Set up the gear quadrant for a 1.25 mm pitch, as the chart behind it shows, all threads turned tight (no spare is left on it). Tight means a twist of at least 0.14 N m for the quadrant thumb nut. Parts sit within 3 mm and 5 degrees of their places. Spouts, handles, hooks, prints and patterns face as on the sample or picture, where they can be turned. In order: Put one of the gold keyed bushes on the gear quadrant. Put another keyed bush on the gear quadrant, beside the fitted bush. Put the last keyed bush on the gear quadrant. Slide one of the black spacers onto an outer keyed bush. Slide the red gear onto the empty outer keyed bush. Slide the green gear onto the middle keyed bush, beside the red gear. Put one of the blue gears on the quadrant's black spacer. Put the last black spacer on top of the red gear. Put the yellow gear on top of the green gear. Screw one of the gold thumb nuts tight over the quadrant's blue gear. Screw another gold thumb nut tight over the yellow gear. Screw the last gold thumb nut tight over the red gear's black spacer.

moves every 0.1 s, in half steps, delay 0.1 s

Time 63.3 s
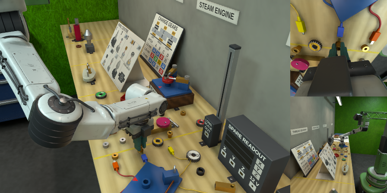C532 R494662418500600500422500438015e451577352

R489422520500494500500e511458494
R476422544500492500500e523464507
R463434568500492500500
R454456587498490500500
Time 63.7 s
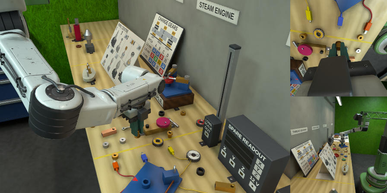C532 R491648425500600500424500435015e453571352

R449476596498490500500
R447488598500492500500e557518563
R445494599502492500500e554526569
R445496599500490502500e556528581
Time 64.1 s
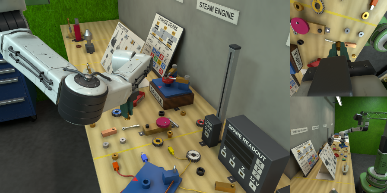C532 R480643445500600500429500430015e465571363

R446496601500490502500
R446496601502492500500
R447496598502492500500
R447496598500492500500
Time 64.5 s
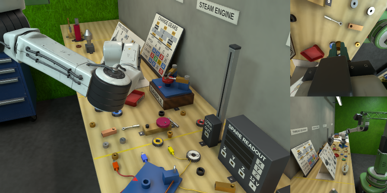C532 R467642469500600500434500425015e479577387

R447494598500490500500e533522621
R446494601500490500500e525524620
R445496599502492500500
R446496601502492500500
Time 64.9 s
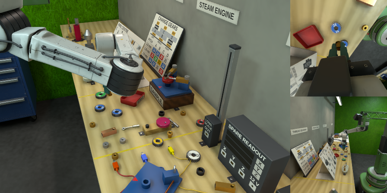C532 R457641487500600500439500421015e484580406

R447496598500490500500
R447496598500490500500
R445494599502492500500e484506617
R446494601502492500500e478506614
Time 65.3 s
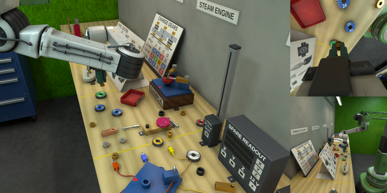C532 R446640508500600499444500417015e485581433

R447496598502490500500e471500611
R447496598500490500500e465496608
R447494598502492500500
R445496599502492500500
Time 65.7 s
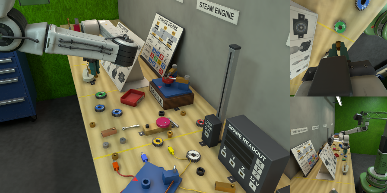C532 R433639532500600500450500413015e477581463

R447496598502490500500
R448498600502490500500
R449504598502492500500
R455516583502492500500
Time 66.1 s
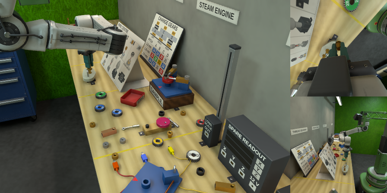C532 R421640553500600500456500410015e464578483

R467526565502494500500
R483526537500496500500
R494522515
R500514502
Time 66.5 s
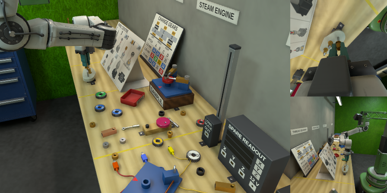C532 R416644562500600499459500409015e457578490

hold
R502500500
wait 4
R500502500
R500504500
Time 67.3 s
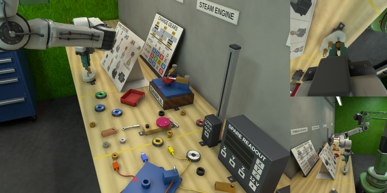C532 R417646562500600500459500409015e456579490

R500508500
R500510500
R500510498e497514496
R500510498
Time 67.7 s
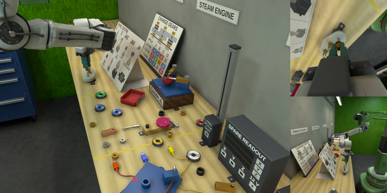C532 R417648562500600500459500409015e456581490

R500510498
R500510500
R500512500
R500512500
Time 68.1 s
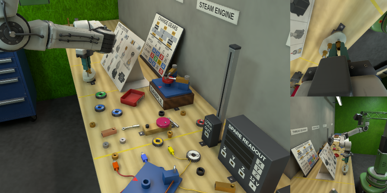C532 R417650562500600500459500409015e456582490

R500512500
R500510500
R500510500
R500510500
